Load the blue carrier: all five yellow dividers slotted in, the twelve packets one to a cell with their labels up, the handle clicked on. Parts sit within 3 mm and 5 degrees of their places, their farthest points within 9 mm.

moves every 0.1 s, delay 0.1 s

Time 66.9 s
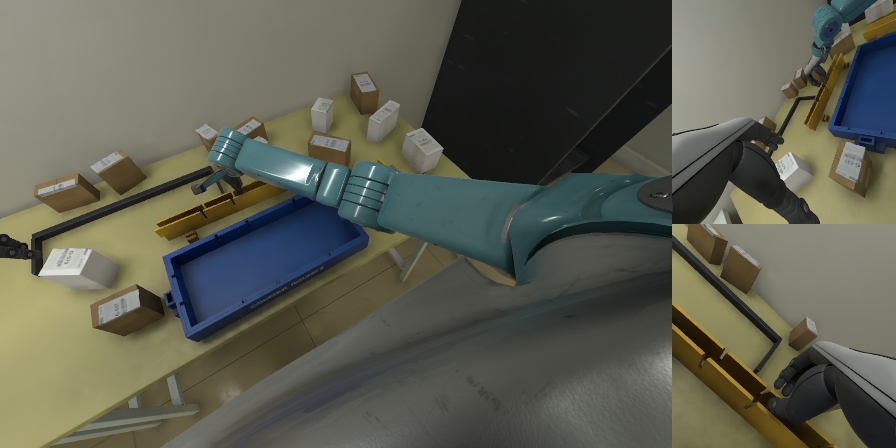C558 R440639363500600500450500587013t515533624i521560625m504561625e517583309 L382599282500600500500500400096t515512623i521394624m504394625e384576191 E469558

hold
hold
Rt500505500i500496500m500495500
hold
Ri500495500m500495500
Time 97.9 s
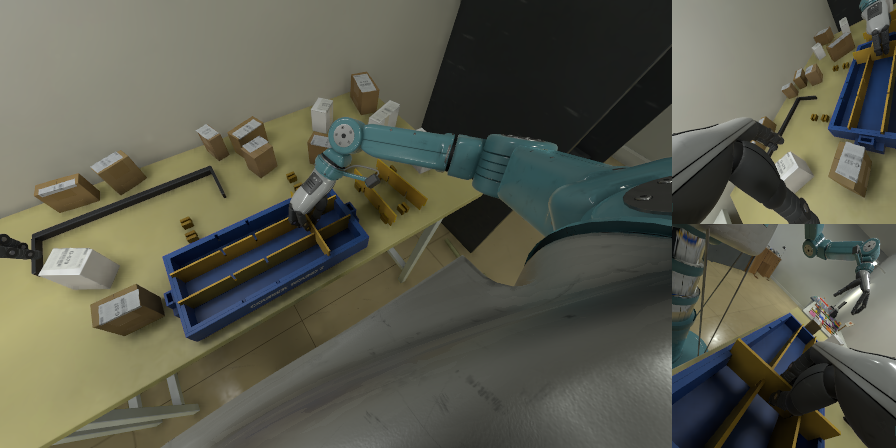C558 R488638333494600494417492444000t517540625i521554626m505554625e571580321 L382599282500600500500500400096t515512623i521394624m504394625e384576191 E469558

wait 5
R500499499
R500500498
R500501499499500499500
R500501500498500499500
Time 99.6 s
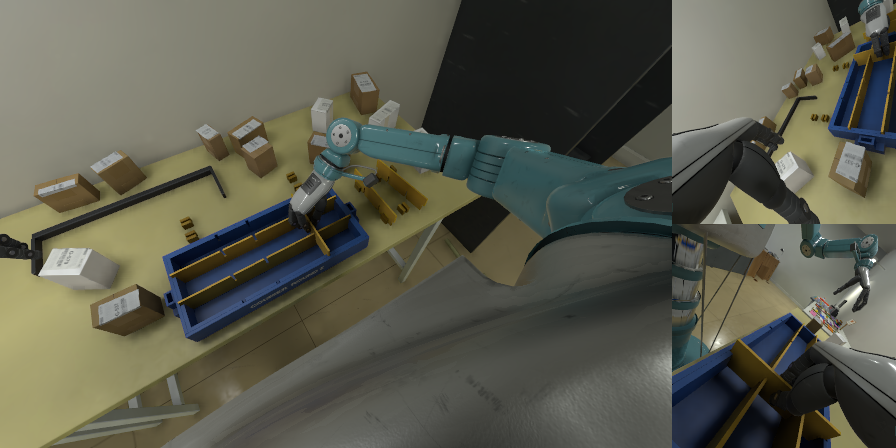C558 R488640333496599490417491445000t517540625i521554626m505554625e569581321 L382599282500600500500500400096t515512623i521394624m504394625e384576191 E469558

R500506500
R500506500
R500507499
R500500500
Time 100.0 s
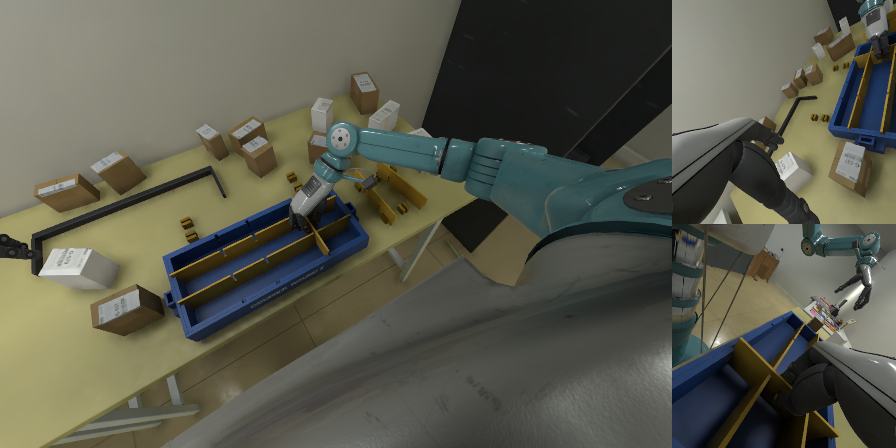C558 R488642333496599490417491445000t517540625i521554626m505554625e568582320 L382599282500600500500500400096t515512623i521394624m504394625e384576191 E469558

R500498500
hold
hold
hold
hold
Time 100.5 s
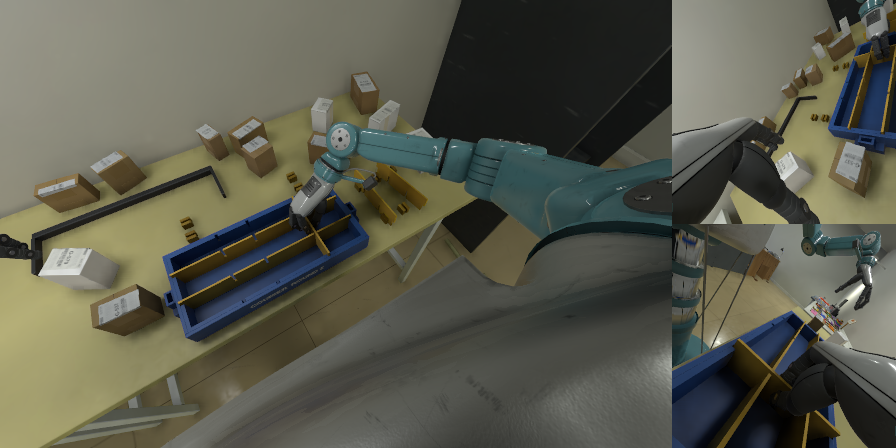C558 R488642333496599490417491445000t517540625i521554626m505554625e568581320 L382599282500600500500500400096t515512623i521394624m504394625e384576191 E469558

R500502499
R500504499
R500504500
R500504500
hold
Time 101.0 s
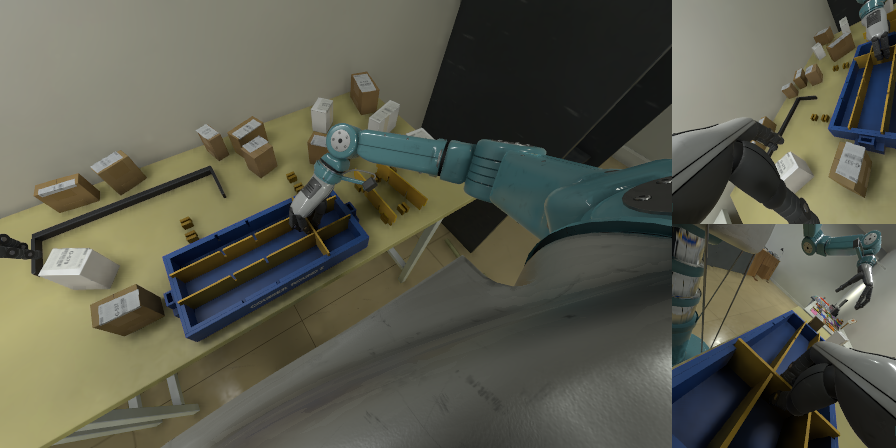C558 R488642333496599490417491445000t517540625i521554626m505554625e568582320 L382599282500600500500500400096t515512623i521394624m504394625e384576191 E469558

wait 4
Rt500505499i500497499m500499500
Rt501500500i500499500m500499500
R500501500t500499500i500501500m500501500
Rt500499500i500502500m500502500
R500500500t500498500i500503500m500503500
R500497500t500498500i500503500m500503500
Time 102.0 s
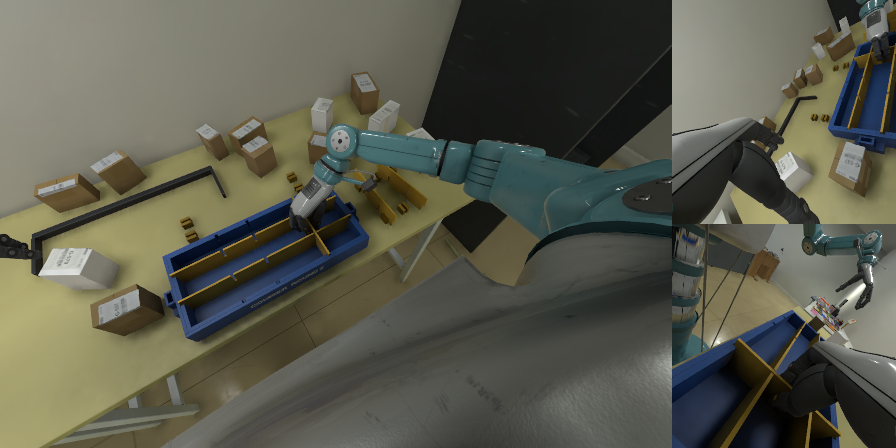C558 R488643333496599490417491445003t517538625i521556626m505555625e568582320 L382599282500600500500500400096t515512623i521394624m504394625e384576191 E469558

R500483500t499493499i500508499m500507500
R502470501i500506499m500505500
R512467507t499496499i500504499
R524471515501499499500
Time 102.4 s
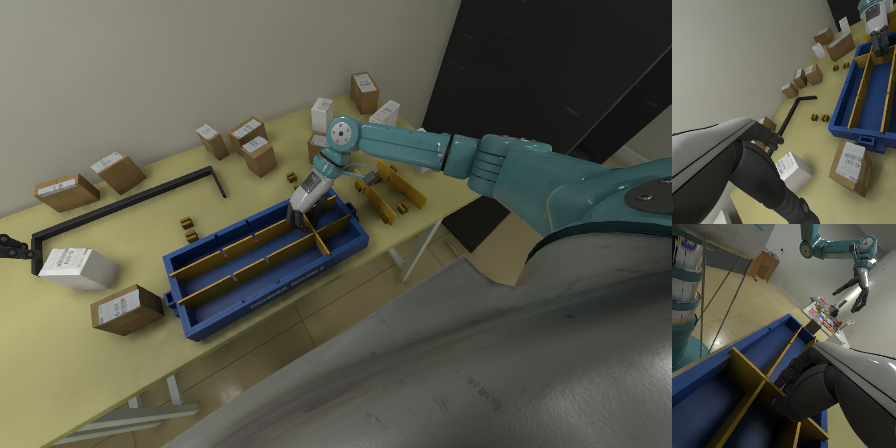C558 R489634333496599491417491445015t516532624i521563625m504562625e572578322 L382599282500600500500500400096t515512623i521394624m504394625e384576191 E469558

R534483521501498499500t499500500
R541496525501498499500
R545502527502499499500
R545503527502499499500i500499500
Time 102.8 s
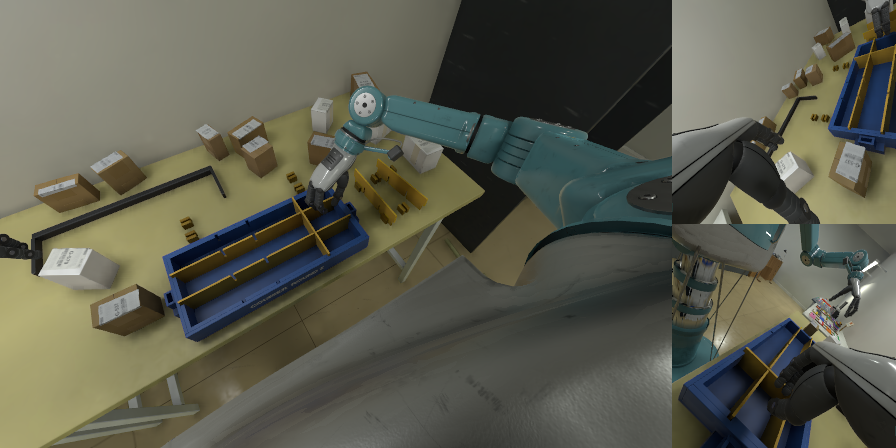C558 R504628342497600492418493443016t515531624i521563625m504562625e581573322 L382599282500600500500500400096t515512623i521394624m504394625e384576191 E469558

R544503527502498499500e516488499
R544503527502498499500
R544502528502499499500
R544502527502499499500
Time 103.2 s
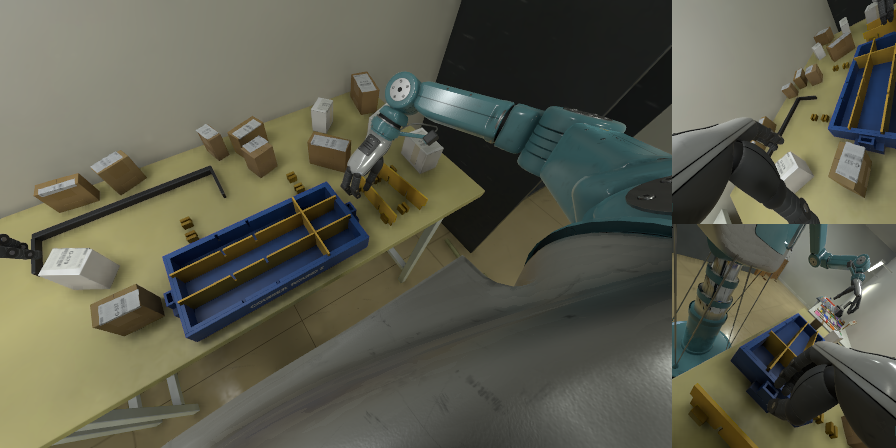C558 R524629354498600495420496441015t515531624i521562625m504562625e587568321 L382599282500600500500500400096t515512623i521394624m504394625e384576191 E469558

R544502527503498499500
R542502526
R535502521502499498500
R526502516
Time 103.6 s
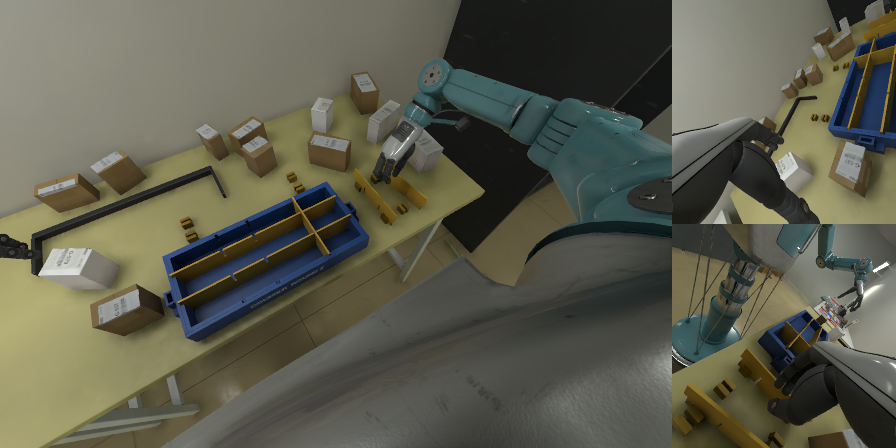C558 R542630365499600498421498439015t515531624i521562625m504562625e587566322 L382599282500600500500500400096t515512623i521394624m504394625e384576191 E469558

R514501509
R504500503
hold
hold
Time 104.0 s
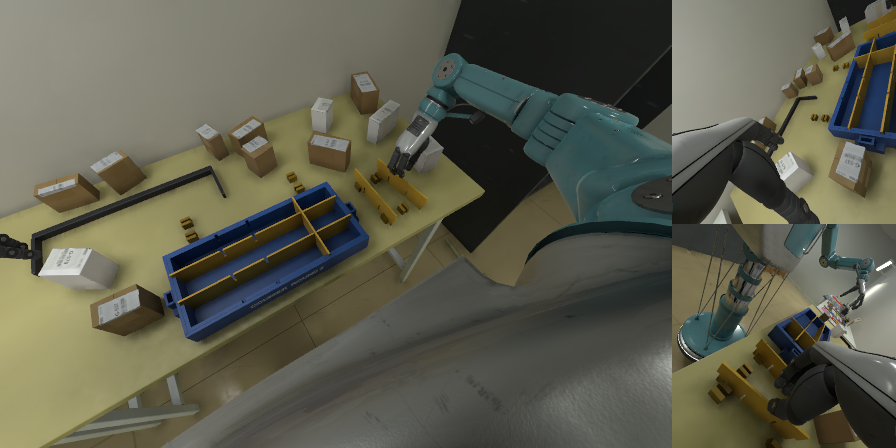C558 R548631368500600499421500439015t515531624i521562625m504562625e586566322 L382599282500600500500500400096t515512623i521394624m504394625e384576191 E469558

R499511500501500500500m500501500
R499522501t500504499i500498499m500499500
R499525501t500499500i500501500m500501500
R500520500t500503499i500498500m500499500
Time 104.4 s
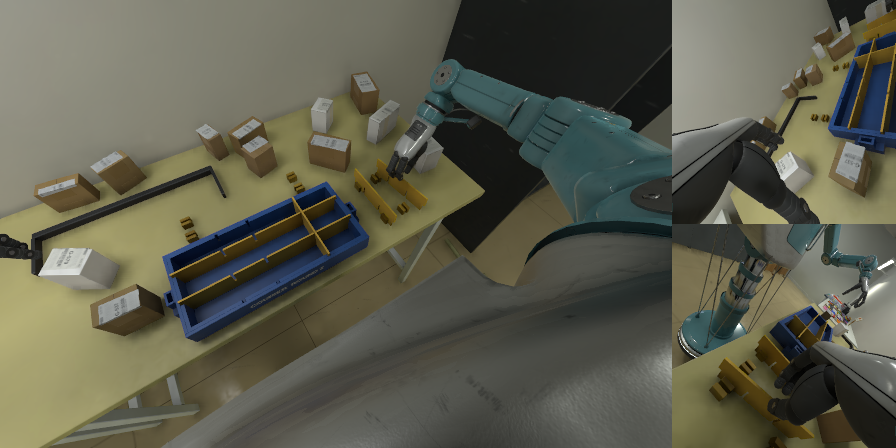C558 R548636368500600500421500439013t515533624i521561625m504562625e583569323 L382599282500600500500500400096t515512623i521394624m504394625e384576191 E469558

R500512500t501506498i500497499m500499499
R500504500t501509497i500494498m500497499
Rt501507498
hold
